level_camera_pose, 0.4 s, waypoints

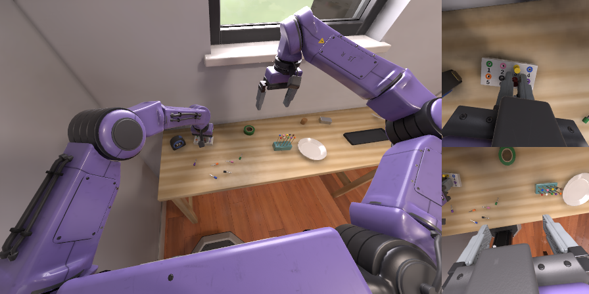R 186 333 436, 0 100 0, 99 0 17, 94. L -81 590 488, 3 97 25, 99 0 -13, 12. Camera 1427, 0 81 59, 100 0 0
R546583359500600500599500517094 L480647372503597525599500487012

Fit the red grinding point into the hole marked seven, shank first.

L480639370
